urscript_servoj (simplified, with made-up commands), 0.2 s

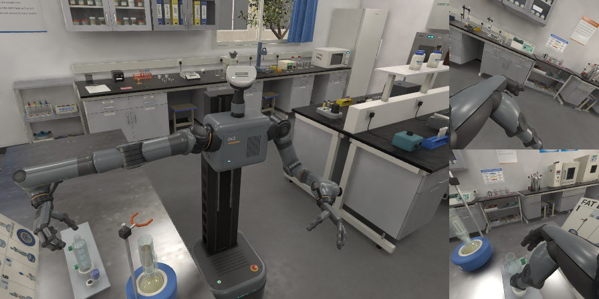R joints 68 83 142 38 -65 -103 -56, 252 -747 185, 33 58 -74, 87 -50 0, 65, tips 17 6 124, 27 87 125, 6 88 125, -13 40 66. L joints -4 26 -1 113 -134 43 -130, 561 126 119, 35 -79 -51, -91 -40 -1, 96, tips 17 13 122, 29 -106 123, 6 -107 125, -18 -107 121. Torso joints 608. Base. Camera 1093 -568 887, -80 39 -46, 42 91 3
right: servoj([1.1844, 1.4516, 2.4739, 0.6630, -1.1353, -1.8014, -0.9754])
right: rq_move(83)
right: set_thumb([0.017, 0.006, 0.124])
right: set_index([0.027, 0.087, 0.125])
right: set_middle([0.006, 0.088, 0.125])
right: set_ring([-0.013, 0.040, 0.066])
left: servoj([-0.0642, 0.4503, -0.0251, 1.9807, -2.3357, 0.7471, -2.2695])
left: rq_move(0)
left: set_thumb([0.017, 0.013, 0.122])
left: set_index([0.029, -0.106, 0.123])
left: set_middle([0.006, -0.107, 0.125])
left: set_ring([-0.018, -0.107, 0.121])
set_torso([0.608])
set_base([0.000, 0.000, 0.0000])

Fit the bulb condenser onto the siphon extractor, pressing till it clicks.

right: servoj([1.1811, 1.4463, 2.4736, 0.6746, -1.1338, -1.7989, -0.9857])
right: set_thumb([0.017, 0.006, 0.123])
right: set_ring([-0.013, 0.041, 0.066])
left: servoj([-0.0655, 0.4500, -0.0250, 1.9830, -2.3370, 0.7471, -2.2687])
set_base([0.000, 0.000, 0.0004])
